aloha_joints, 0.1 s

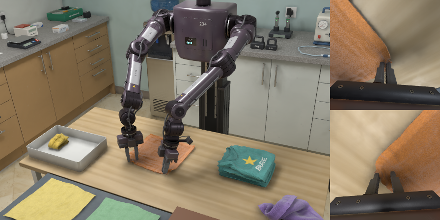R joints 77 1 -125 31 -52 22 86, 641 -105 16, 8 8 -99, -73 68 0, 27. L joints 76 2 -118 33 -47 16 87, 657 71 17, 18 -17 -97, 71 71 0, 3. Torso joints 819. Base. Camera 1732 708 985, -76 -44 -47, -47 88 -5
[1.322, 0.034, -2.058, 0.573, -0.819, 0.272, 1.521, 0.03, 1.350, 0.013, -2.175, 0.542, -0.904, 0.377, 1.495, 0.25, 0.819, 0.000, 0.000, 0.000]

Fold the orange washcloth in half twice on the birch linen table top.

[1.315, 0.027, -2.062, 0.561, -0.817, 0.277, 1.519, 0.03, 1.347, 0.017, -2.168, 0.559, -0.902, 0.363, 1.501, 0.20, 0.819, 0.000, 0.000, 0.000]
